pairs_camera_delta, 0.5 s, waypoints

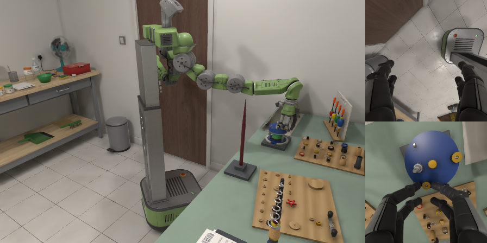R 605 37 1560, 3 91 41, 75 -29 59, 19, tips 19 -18 146, 18 18 147, -18 17 146, -18 -17 146. L -218 -273 2305, 2 91 41, 29 39 -87, 126, tips 18 74 147, 18 -74 147, -18 -74 147, -18 74 147. Base. Camera 820, -3 -91 -41

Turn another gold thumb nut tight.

R: position x=+6 y=-8 z=+16 rotation rx=-1.7 ry=-56.2 rz=-25.7 grip=+1 thumb thumb_x=+0 thumb_y=+1 thumb_z=+0 index index_x=+0 index_y=+0 index_z=+0 middle middle_x=+0 middle_y=+0 middle_z=+0 ring ring_x=+0 ring_y=-1 ring_z=+0 | L: position x=+0 y=+0 z=+0 rotation rx=+0.0 ry=+0.0 rz=-0.1 | base forward=-1 left=+0 turn_left=+0.0
